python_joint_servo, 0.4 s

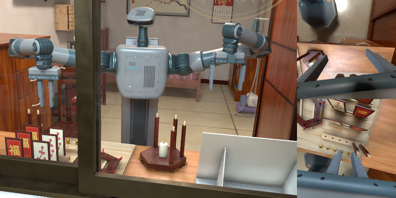R joints 125 73 -111 115 -75 97 46, 478 -441 225, 0 1 -100, -8 -100 -1, 32. L joints 132 65 -105 115 -64 103 -129, 462 377 322, 0 0 -100, 0 100 0, 128. Torso joints 641. Base. Camera 1818 -69 655, -96 6 -28, 5 100 4
right.servo_j([2.186, 1.271, -1.943, 2.009, -1.312, 1.687, 0.806])
right.gripper.move(0.032)
left.servo_j([2.304, 1.126, -1.837, 2.012, -1.119, 1.800, -2.245])
left.gripper.move(0.128)
torso.move(0.641)
base.move(0.000, 0.000, 0.000)

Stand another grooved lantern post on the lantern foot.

right.servo_j([2.084, 1.358, -1.988, 1.996, -1.440, 1.609, 0.821])
left.servo_j([2.303, 1.126, -1.837, 2.012, -1.119, 1.800, -2.245])
